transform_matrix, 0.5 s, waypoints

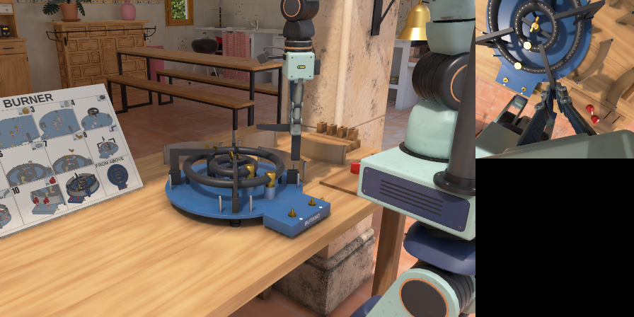R 349 84 185, 1 -2 -100, 81 -59 2, 7. Base. Camera -341 820 462, 73 -59 -34, -63 -78 0
matrix: 0.592 0.806 0.006 0.349 0.806 -0.592 -0.020 0.084 -0.013 0.017 -1.000 0.185; gripper: 0.007
base: 0.000 0.000 0.000

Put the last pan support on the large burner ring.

matrix: 0.612 0.791 0.004 0.342 0.791 -0.611 -0.005 0.094 -0.002 0.006 -1.000 0.173; gripper: 0.000
